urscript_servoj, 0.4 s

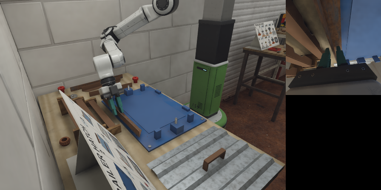R joints 55 64 -114 124 64 -58 -18, 718 151 48, 0 49 -87, -100 -2 0, 22. Torso joints 519. Base. Camera 976 789 493, -46 -75 -48, -84 54 -4
servoj([0.9675, 1.1180, -1.9910, 2.1633, 1.1174, -1.0164, -0.3219])
rq_move(195)
set_torso([0.519])
set_base([0.000, 0.000, 0.0000])

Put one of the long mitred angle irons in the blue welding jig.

rq_move(255)
set_base([0.000, 0.000, -0.0002])
